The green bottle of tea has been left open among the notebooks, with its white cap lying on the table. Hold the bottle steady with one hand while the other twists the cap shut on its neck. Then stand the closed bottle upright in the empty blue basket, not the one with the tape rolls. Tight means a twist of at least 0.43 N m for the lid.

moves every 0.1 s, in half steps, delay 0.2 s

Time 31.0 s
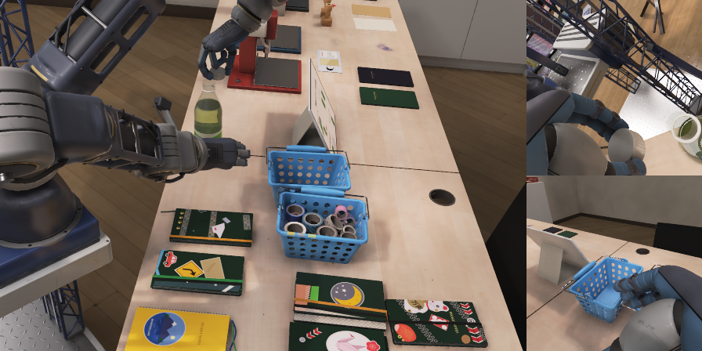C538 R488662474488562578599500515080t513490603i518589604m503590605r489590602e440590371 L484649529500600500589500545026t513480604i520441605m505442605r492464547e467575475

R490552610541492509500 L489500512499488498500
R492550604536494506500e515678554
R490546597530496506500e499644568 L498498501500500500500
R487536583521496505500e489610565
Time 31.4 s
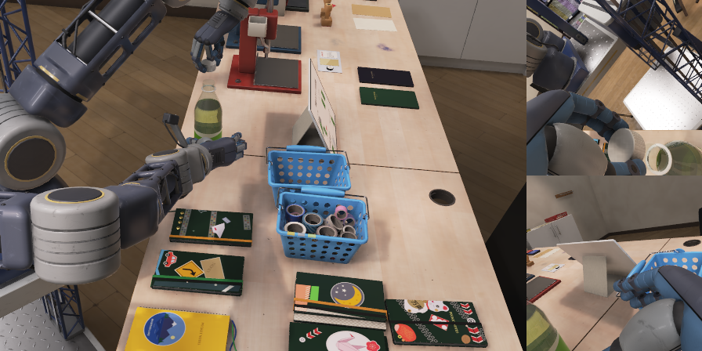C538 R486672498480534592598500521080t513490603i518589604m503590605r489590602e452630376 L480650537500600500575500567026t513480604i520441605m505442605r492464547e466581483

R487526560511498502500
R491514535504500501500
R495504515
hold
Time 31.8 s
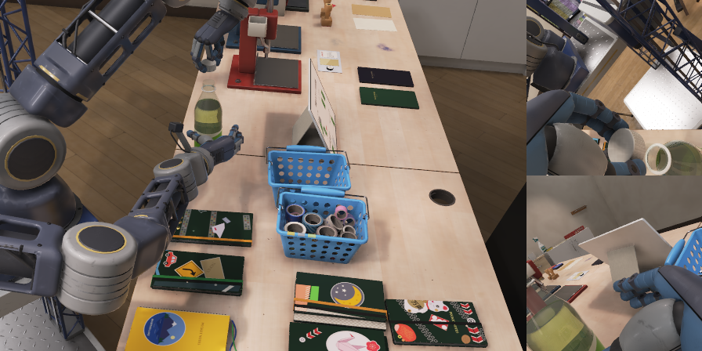C538 R484680516476518595597500524080t513490603i518589604m503590605r489590602e451654389 L480650537500600500574500567026t513480604i520441605m505442605r492464547e466581483

hold
hold
R495500515t500505501i500495501m500495500r500495500
R490502533
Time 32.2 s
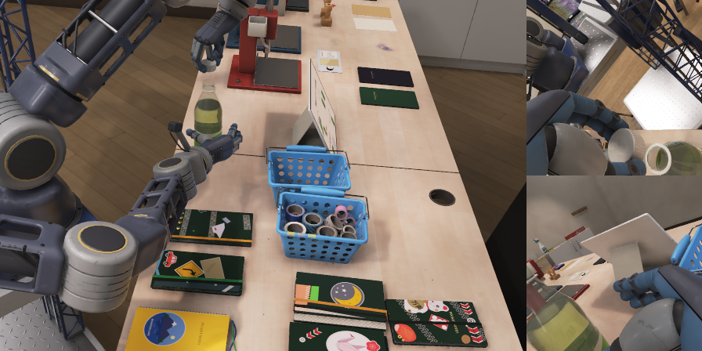C538 R484681518476517596597500524080t513490603i518589604m503590605r489590602e451656391 L480650537500600500575500567026t513480604i520441605m505442605r492464547e466581483

R487506549
R486506556m500498500
R485506554
R486506545t500506500i500495500m500495500r500495500
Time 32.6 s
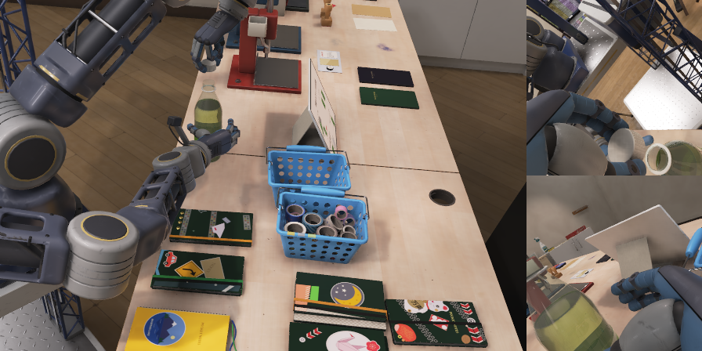C538 R482682526476517596597500524077t513495604i518584605m503585605r490585602e450656397 L480650537500600500575500567026t513480604i520441605m505442605r492464547e466581483

R489504534m500495500
R492502524t500505500i500495500m500495500r500495500
R494500513t500505500i500495500m500495500r500495500
R497500503t500505500i500495500m500495500r500495500
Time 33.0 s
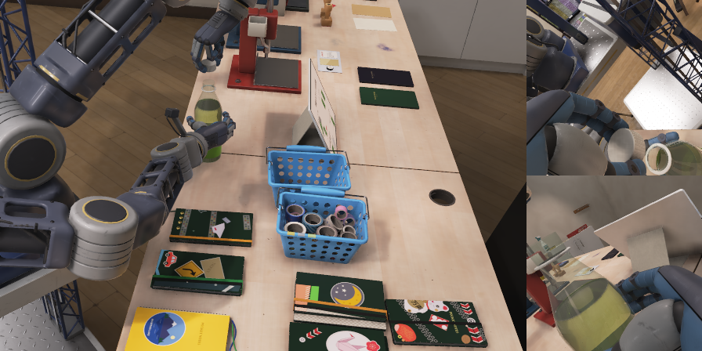C538 R480684535476517596597500524067t513500604i518579605m503580605r490581602e448658407 L480650537500600500575500567026t513480604i520441605m505442605r492464547e466581483

Rt500505500i500501500m500495500r500495500
Rt500501500i500499500m500499500r499500500
Rt500515500i500492500m500497500r500498500
Rt501529496i500483499m500492499r500496500
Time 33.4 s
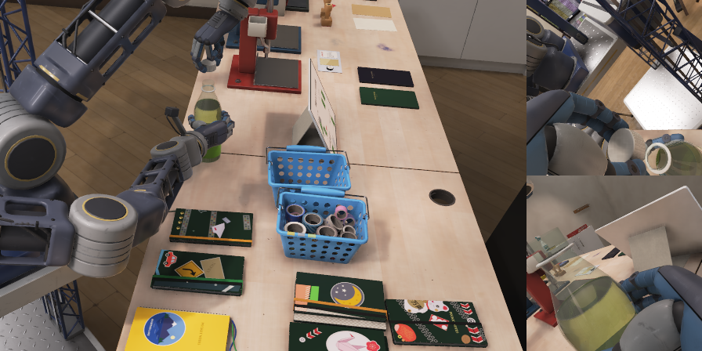C538 R480684536476517596597500524061t513503604i518577605m503576605r490577602e448658409 L480650537500600500575500567026t513480604i520441605m505442605r492464547e466581483

Rt502539492i499478499m500489499r501494500
Rm500489499r500494500
Rt502538490i499477497m500487498r500493500
Rm500487498
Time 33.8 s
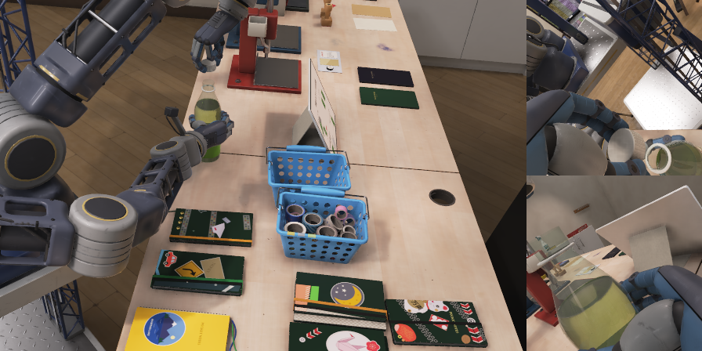C538 R480684536476517596597500524055t513507605i518574606m503575605r490576602e448658409 L480650537500600500575500567026t513480604i520441605m505442605r492464547e466581483

Rr501493500
Ri500478497
hold
hold
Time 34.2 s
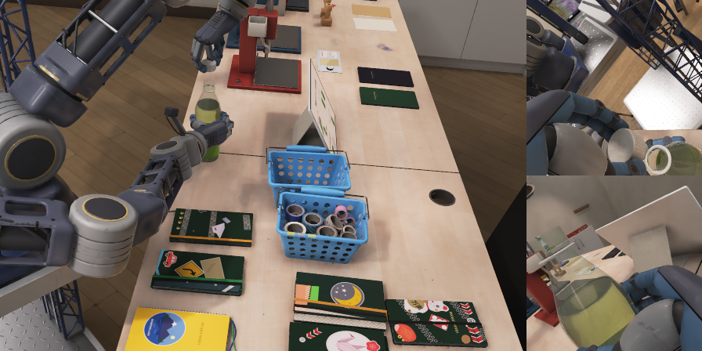C538 R480684536476517596597500524052t514508605i517573605m503573605r489574602e448658409 L480650537500600500575500567026t513480604i520441605m505442605r492464547e466581483

L498512501
L498526501
L499534498
L499532498
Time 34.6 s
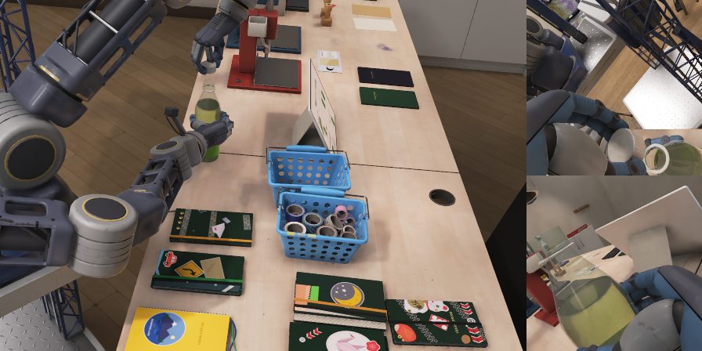C538 R480684536476517596597500524052t514508605i517572605m503573605r490574602e448658409 L480652537500600500575500567026t513480604i520441605m505442605r492464547e467581484

L498526501
Rt500537490 L498516501
L498512501t499487496r500499500
L497510499
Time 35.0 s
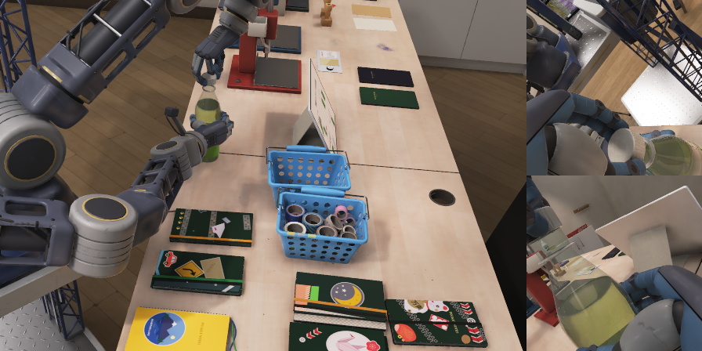C538 R480684536476517596597500524052t514508605i517572605m503573605r490574602e448658409 L480659537500600500575500567026t513480604i520441605m505442605r492464547e468584485

L497506499
hold
Lt501486497i500506499
hold
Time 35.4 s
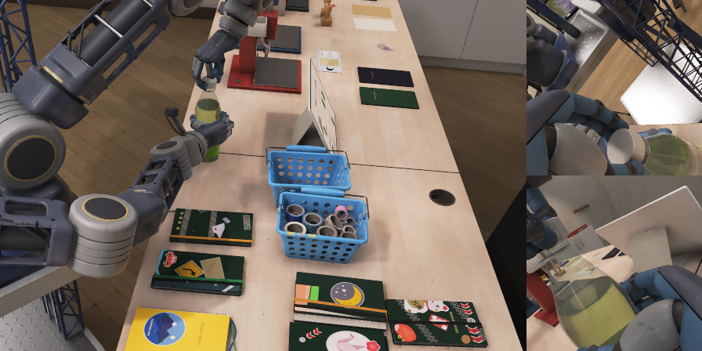C538 R480684536476517596597500524052t513508605i517572605m503573605r490574602e448658409 L480661537500600500575500567026t512481604i520442605m505442605r492463547e469585485

L498500501500504500500
L498500501500526500500
L498500501500554500500e502480476
L497500499501582497500
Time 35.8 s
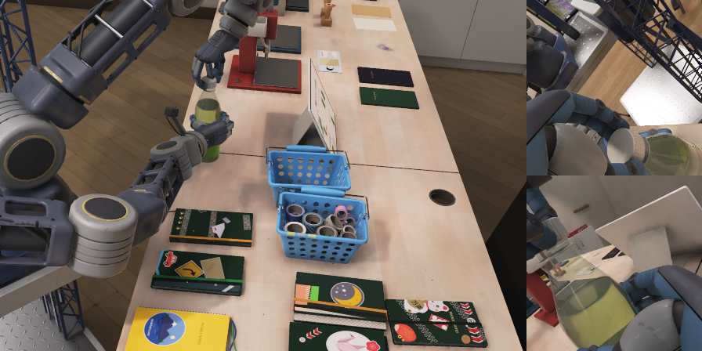C538 R480684536476517596597500524052t513508605i517572605m503573605r490574602e448658409 L480661537499600500577501564026t512480604i521442605m505442605r492463547e469585485

L497500499501602497500
Rt499537490m501489499r500494500 L498500501500612500500
L500500500501612502500e474442445
L500498500500612500500
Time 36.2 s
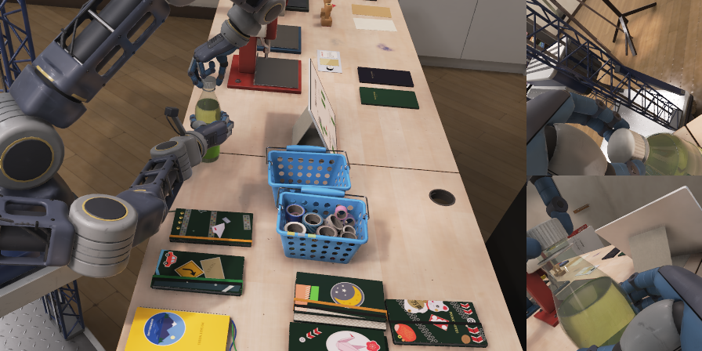C538 R480684536476517596597500524052t513508605i517572605m503573605r490574602e448658409 L480661537500600500600500505026t512480604i521442605m505442605r492463547e469577476

L498498501500610500500t502486497i499507498
R496498501 L498498501502610499500
L498498501501610497500e442452474
L500498500499610498500
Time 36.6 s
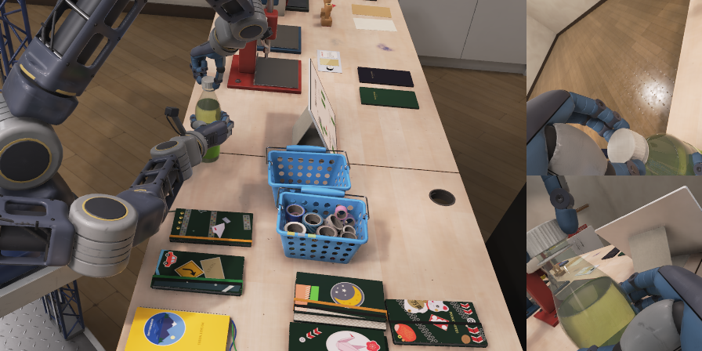C538 R480684536476517596597500524052t513508605i517572605m504573605r489574602e448658409 L480661537499600500570501429025t513480604i521442605m505443605r492463547e462565465

L500498500499610498500
L500498500501610497500
L500498500501610497500
L502498499500610500500
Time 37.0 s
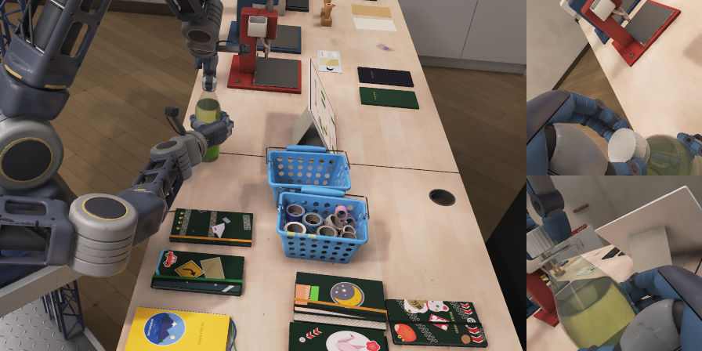C538 R480684536476517596597500524052t513508605i517572605m504573605r489574602e448658409 L480661537500600500495500400025t514481604i521442605m505443605r492463547e450556461

L501496502500610500500
L500498500499610498500
L499498498499610498500e489524559
L499496498499602498500
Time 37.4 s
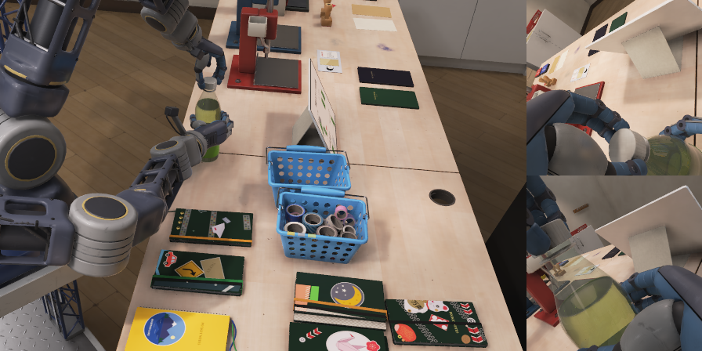C538 R480684536476517596597500524052t513508605i517573605m504573605r489574602e448658409 L480661537499600500423500437025t514481604i521442605m505443605r492463547e445556466

L498496501499588498500
L497498499499554498500
hold
L499496498t499486497
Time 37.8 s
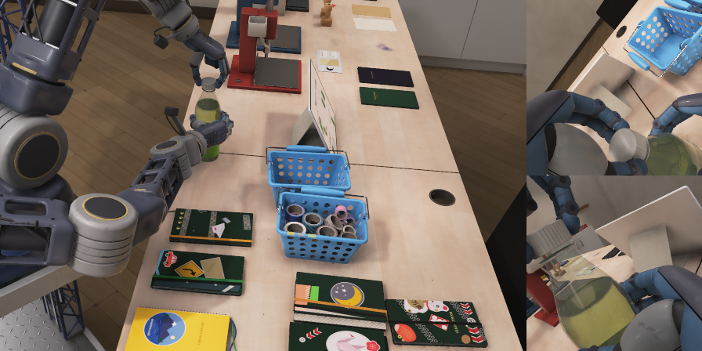C538 R480684536476517596597500524052t513508605i517572605m504573605r489574602e448658409 L480661537500600501400500502025t514481604i521442605m505443605r492463547e444562478

hold
L498496501500504500500t499481495i498508498m499508497
L498496501500528500500t501468488i497515496m499514494r500501501
L498498501500550500500t503459480i497521493m499520490
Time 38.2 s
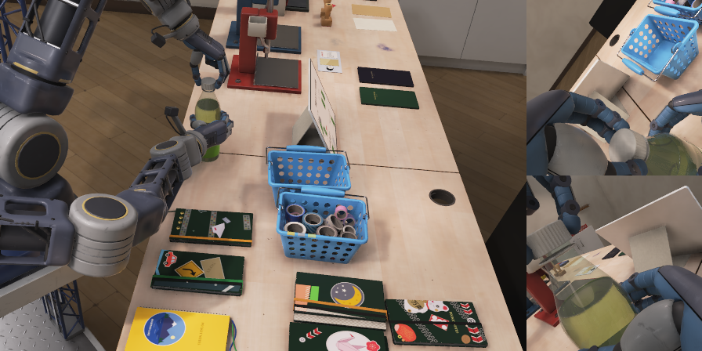C538 R480684536476517596597500524052t512508605i517572605m504573605r489574602e448658409 L480661537500600500400500507025t514481604i521442605m505443605r492463547e445563480

L498498501500558500500t503460479i497521492
L500498500500556500500t504459478i497523491m500521489r500500499
L499498498500550500500e503524527
L497498499500544500500t503460478
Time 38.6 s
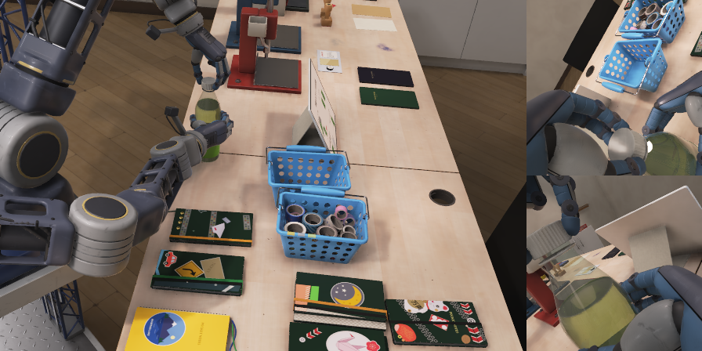C538 R480684536476517596597500524052t513508605i517573605m504573605r489574602e448658409 L480661537500600500408500540023t514479604i520442605m503444605r492464548e446567484

L498498501499538498500
L498498501499534498500
L497498499500530500500t498460479i498524491
L497498499500528500500
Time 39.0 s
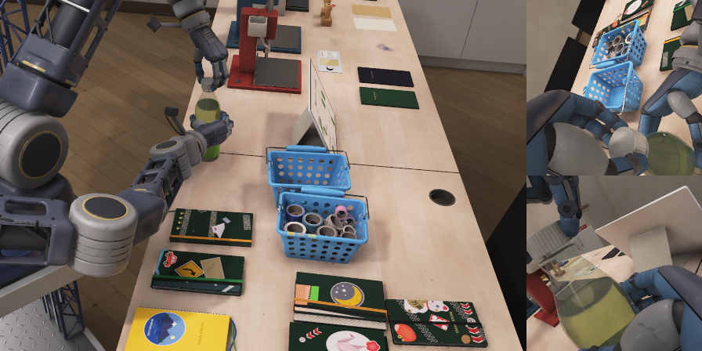C538 R480684536477517596597500524052t512508605i517572605m504573605r489574602e448658409 L480661537501600500426500567022t518478604i519441605m503445605r492464547e447572489

L497498499500528500500
L497498499500530500500t495460479
L497498499500528500500
L498498501500524500500t493460479e520514503
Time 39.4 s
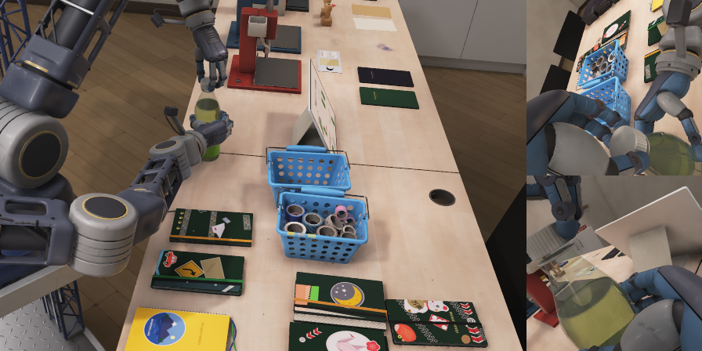C538 R480684536477517596597500523052t512508605i518572605m504573605r490574602e448658409 L480661537500600500441500581022t520478604i521441605m503446605r492464547e449575492

L498498501500516500500
L497498499t491460479m502518491
hold
Lt489459478
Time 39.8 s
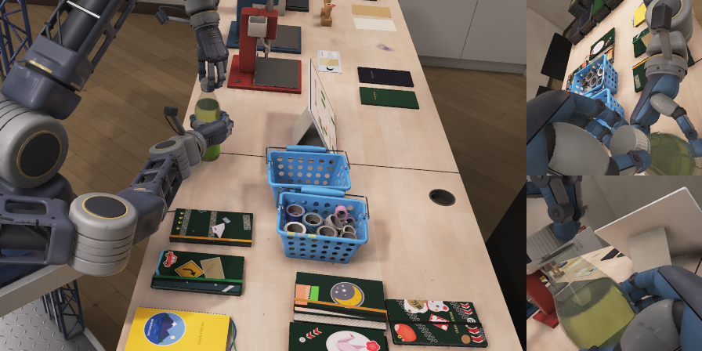C538 R480684536478517596597500523052t512507605i518572605m504573605r490574602e448657409 L480661537501600500453500588022t522478604i521441605m504446605r492464547e452577492

L496498499499498503500m497517491
L496498499499480503500
L496498499500460500500
L497498499500450500500t491459478m501520490
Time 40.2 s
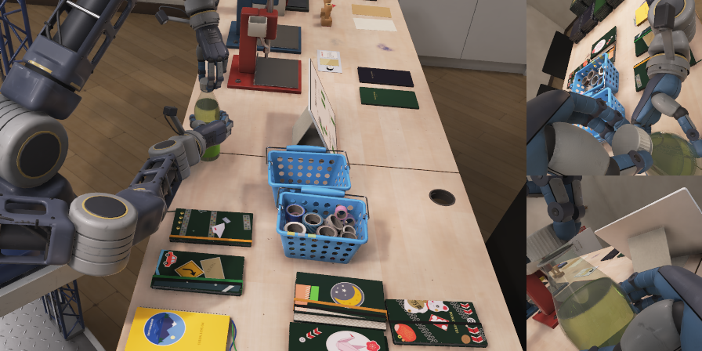C538 R480684536478517596597500522052t512507605i518572605m504573605r490574602e448657409 L480661537500600500449500586022t520479604i522442605m504445605r492464547e452577492

L497498499500450500500t497467485i497518494m502518491
L498498501500468500500t500489497i499506499m501507498
Lt506501500i500498500m499501500
Lt506502500i500495500m498498500
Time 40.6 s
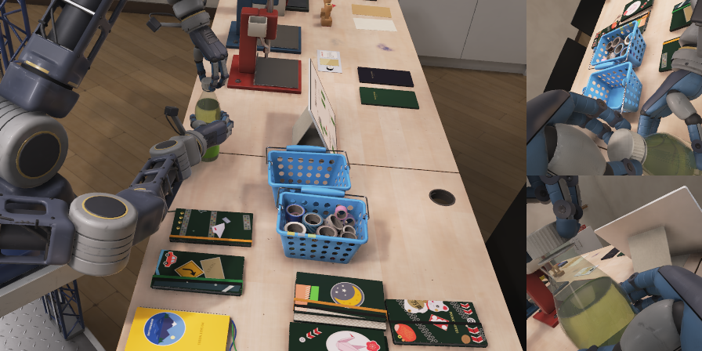C538 R480684536477517596597500523052t513507605i517572605m504573605r489573602e448657409 L480661537500600500421500561024t511480604i522443605m504443606r492464547e450572488

Lt504503500i500493500m499496500
Lt501508500i500489500m501490499r500501504
Lt498508500i498494500m502492500
Lt497504500i498499500m502495500r500501504
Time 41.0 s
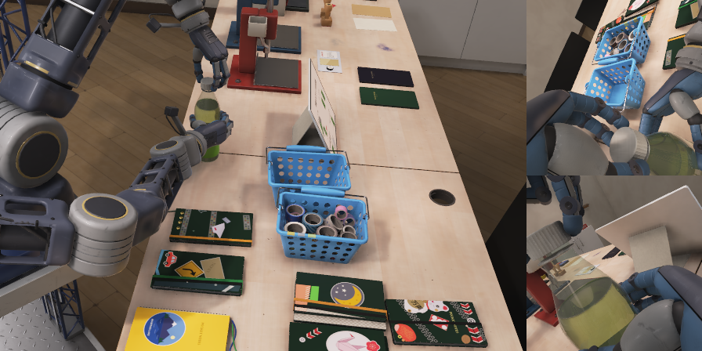C538 R480684536476517596597500524052t512507605i518572605m504573605r489573602e448658409 L480661537500600500421500562031t516483604i522437605m502441606r492464547e450572488

L497498499500496500500t498500500m502499500r500501505
L497498499500476500500
L497498499500456500500
L498498501500448500500t499499500r500500502
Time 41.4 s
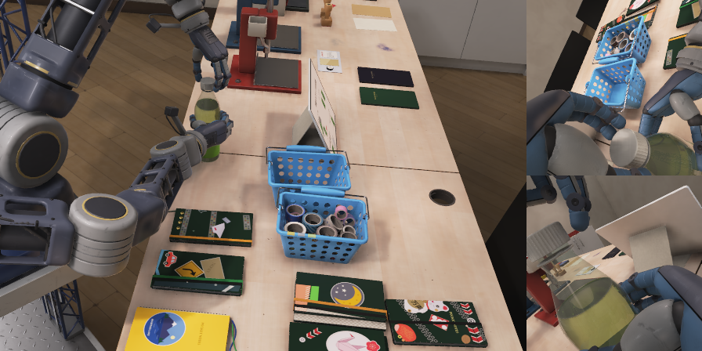C538 R480684536476517596597500524052t512507605i518572605m504573605r490574602e448658409 L480661537500600500419500559042t513488605i520434605m505434605r492466553e450572488

L498498501500448500500
L497498499500468500500
L497498499
hold
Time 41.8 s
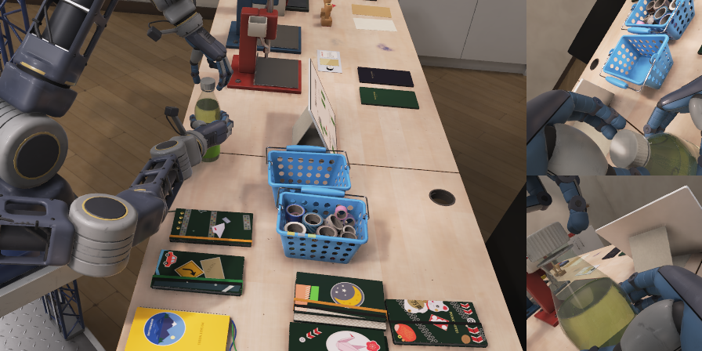C538 R480684536476517596597500524052t512507605i518572605m504573605r490574602e448658409 L480661537500600500403500526040t513487605i520434605m505434605r492466555e448567483

L498498501502500499500
hold
hold
Rt502538489m500489498 L495498498
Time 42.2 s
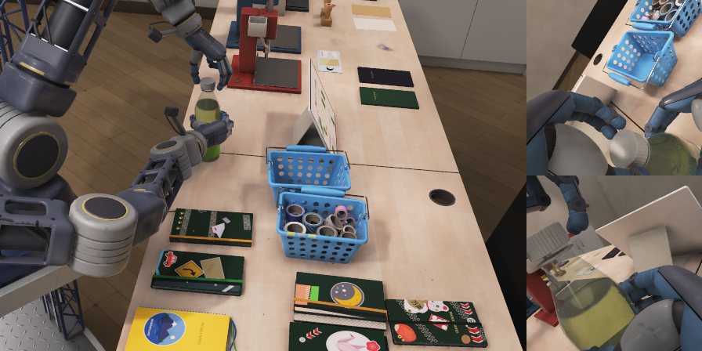C538 R480684536476517596597500524052t512507605i518572605m504573605r490574602e448658409 L480661537500600500403500524040t512487605i520434605m505434605r492466556e448566482

L492498496t500495500i500505500m500505500
hold
Lt500495500i500505500m500505500
Lt500495500i500505500m500505500
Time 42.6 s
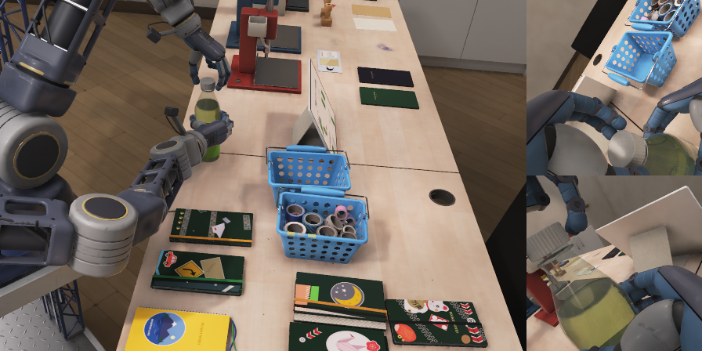C538 R480684536476517596597500524052t512508605i518572605m503573605r490574602e448658409 L480661537500600500403500524034t513484605i520438605m505438605r492466556e448566482

Lt500496500i500505500m500505500
Lt500501500i500506500m500505500
Lt501492498i499504499m500504498
Lt502474492i498511497m500511496r500500498
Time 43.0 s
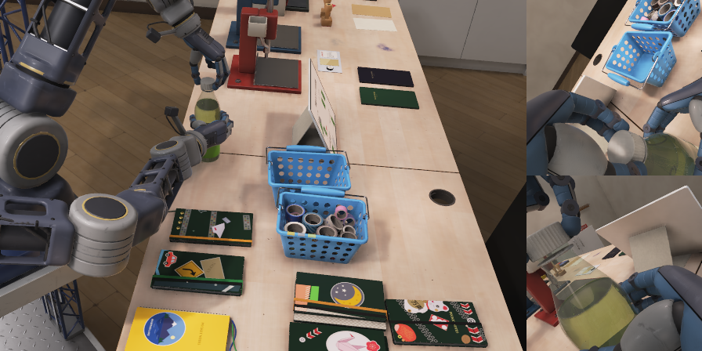C538 R480684536476517596597500524052t512507605i518572605m503573605r490574602e448658409 L480661537500600500403500524028t513483605i520442606m505442606r492466556e448566482

Lt505460482i497517493m499517492
Lt505458479i497520492m499519491r500500497
Lt506458478i497522491m499521490
Lt506459479r500500498
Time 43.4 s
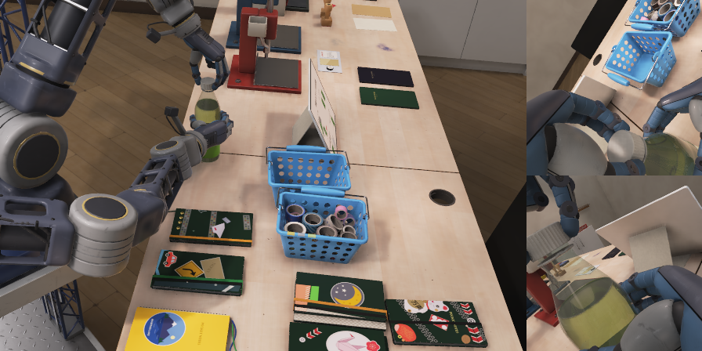C538 R480684536476517596597500524052t512508605i518572605m503573605r489574602e448658409 L480661537500600500403500524024t512479604i520443605m505442605r492466554e448566482

Lr500500498
Lr500500498
hold
L498498501500502500500r500500498
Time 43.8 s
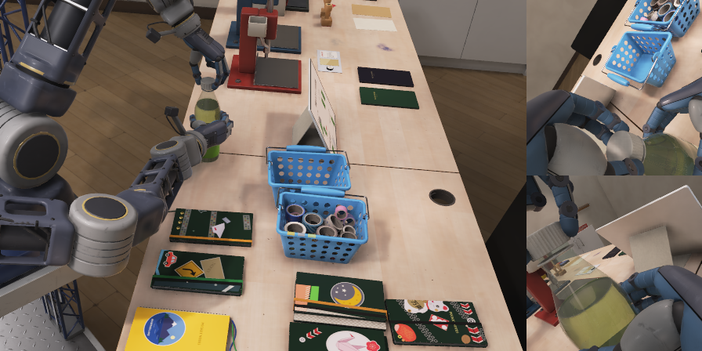C538 R480684536476517596597500524052t512508605i517572605m503573605r489574602e448658409 L479661537500600500403500525023t512479604i519443605m502443605r492466551e448566482

L498498501500514500500
L498498501499528498500
L498498501499536498500t505459478r500499498
L498498501500536500500
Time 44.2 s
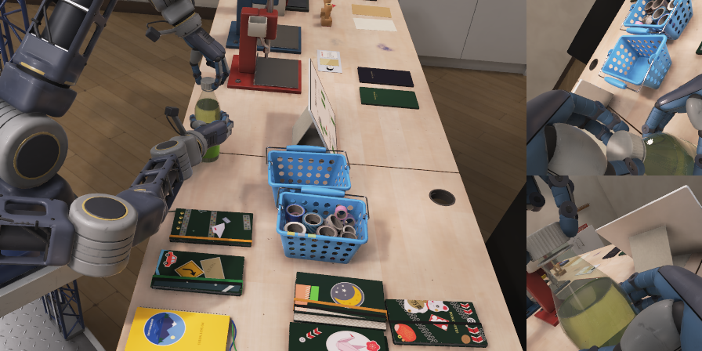C538 R480684536476517596597500524052t512508605i517572605m503573605r489574602e448658409 L480661537500600500405500532023t513479604i519443605m502443605r492466549e448567482

Rt502537490 L497498499500532500500e500514517
L497498499500530500500t500460479i498524491r500499499
L497498499500528500500
L497498499500524500500t496460479i499525490
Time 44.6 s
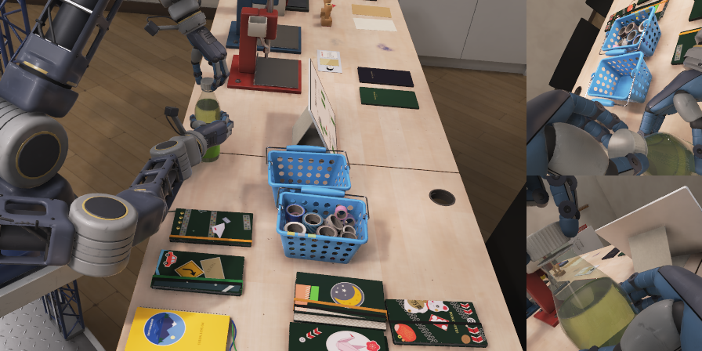C538 R480684536477517596597500524052t512507605i517572605m503573605r489574602e448658409 L480661537500600500416500555022t519478604i518442605m501445605r492465548e449570486

hold
L498498501500504500500t493461479i503527489
hold
Lt491461479
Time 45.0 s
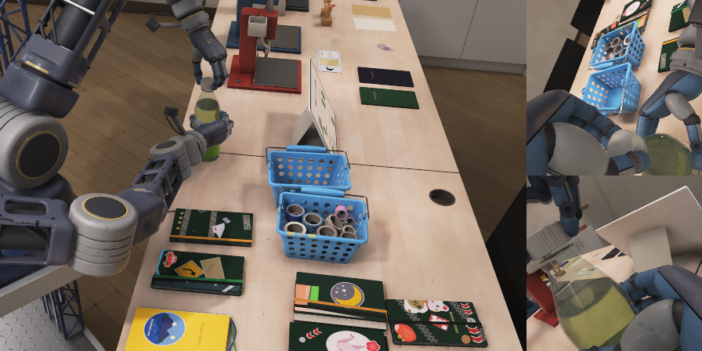C538 R480684536477517596597500524052t512508605i518572605m503573605r489574602e448658409 L480661537500600500424500565021t520478604i512442605m500445605r492464547e450572488

L497498499500502500500i498525490
L497498499500512500500t490461479i496523491m504519490
L497498499500520500500
L498498501500524500500
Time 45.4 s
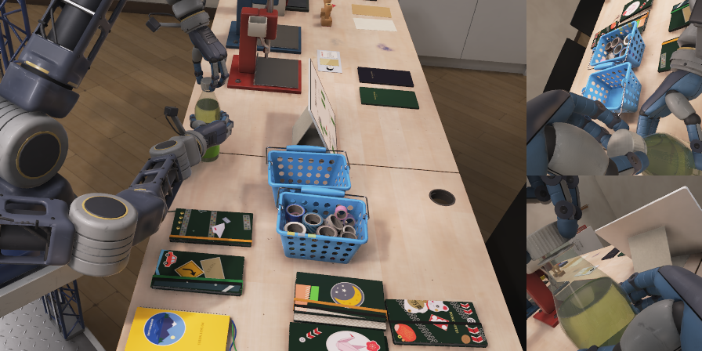C538 R480684536477517596597500523052t513508605i517572605m503573605r489573602e448658409 L480661537500600500425500566022t518478604i517442605m501444605r492464547e450572488

L496498499500526500500i498522491m496519491
L496498499500526500500
L497498499500522500500
L497498499500520500500i497520492m500521490
